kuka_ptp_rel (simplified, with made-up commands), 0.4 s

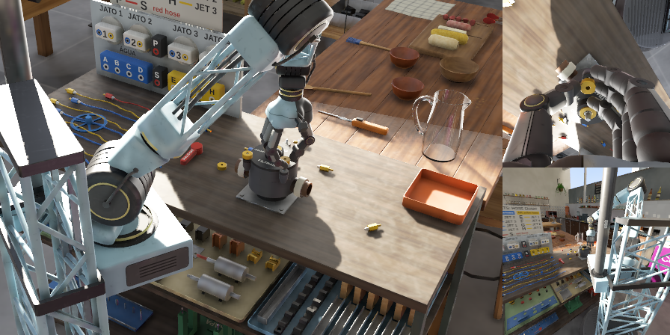R joints 37 39 67 122 -48 52 -107, 569 141 994, 0 -1 -100, -97 25 0, 23, tips 0 -21 176, 30 15 177, 0 25 179, -30 13 177. Torso joints 518. Base. Camera -321 -1158 2010, 43 71 -56, 87 -50 4

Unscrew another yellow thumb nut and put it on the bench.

PTP_REL {A1 3.48, A2 -4.42, A3 -0.50, A4 0.85, A5 5.18, A6 -1.18, A7 8.23}
GRIP(6.8)
SET_thumb({thumb_x 0.0, thumb_y 7.6, thumb_z -3.6})
SET_index({index_x 0.0, index_y -4.0, index_z -1.2})
SET_middle({middle_x 0.0, middle_y -5.7, middle_z -1.2})
SET_ring({ring_x 0.0, ring_y -4.6, ring_z -1.8})
